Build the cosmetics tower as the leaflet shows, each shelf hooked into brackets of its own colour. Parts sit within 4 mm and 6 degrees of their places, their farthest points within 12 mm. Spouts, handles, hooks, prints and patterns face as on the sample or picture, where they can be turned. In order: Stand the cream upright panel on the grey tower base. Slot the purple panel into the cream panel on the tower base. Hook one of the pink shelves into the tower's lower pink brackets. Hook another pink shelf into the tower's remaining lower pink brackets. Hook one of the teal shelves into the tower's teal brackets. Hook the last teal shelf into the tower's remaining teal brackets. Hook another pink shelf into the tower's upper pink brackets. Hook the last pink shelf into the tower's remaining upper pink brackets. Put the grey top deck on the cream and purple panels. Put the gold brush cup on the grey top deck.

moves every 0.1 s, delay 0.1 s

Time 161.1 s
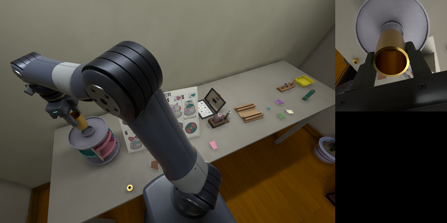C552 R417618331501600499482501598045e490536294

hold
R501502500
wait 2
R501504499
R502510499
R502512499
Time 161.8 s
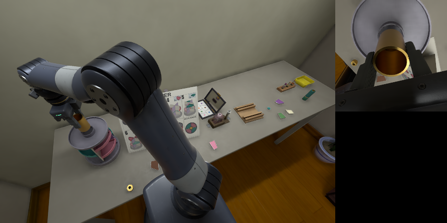C552 R417622331501600499482501598045e489537294

R502511500
R501509500
R501509500
R501508500
R501508500
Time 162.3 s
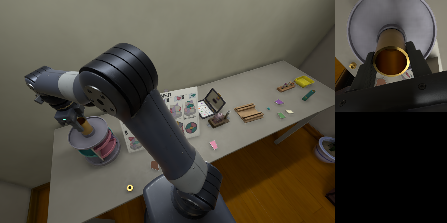C552 R417628331501600499482501598045e488538295

R501507500
R502507500
R502504500
hold
hold
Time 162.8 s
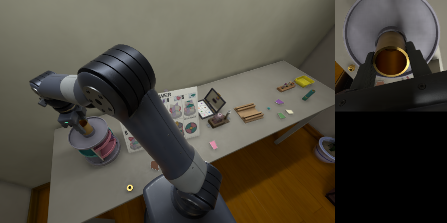C552 R417631331501600499482501598045e487538296

R501501500500501500512
hold
hold
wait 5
R502497500
R502492500
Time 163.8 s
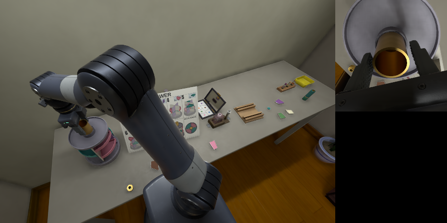C552 R417632331501600499483501599057e487539296

R502485500
R501478499
R501471499500500501533
R501465500
R502463500
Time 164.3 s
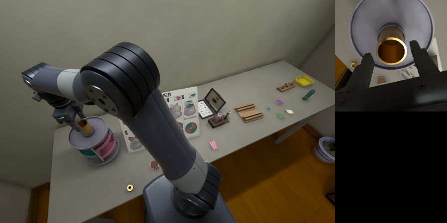C552 R417623331500600499483501599060e490537294

R502465500
R502471499
R501480500
R501489500
hold
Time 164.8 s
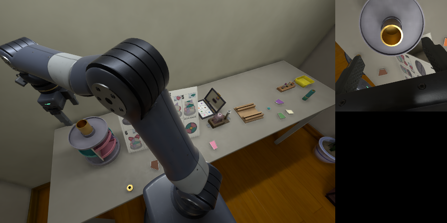C552 R417606331500600499483501599090e493535293

hold
hold
hold
hold
hold
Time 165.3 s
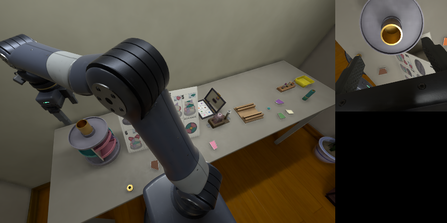C552 R417606331500600499483501599090e493535293

hold
hold
hold
hold
hold
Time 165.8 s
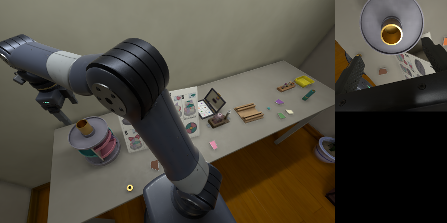C552 R417606331500600499483501599090e493535293

done
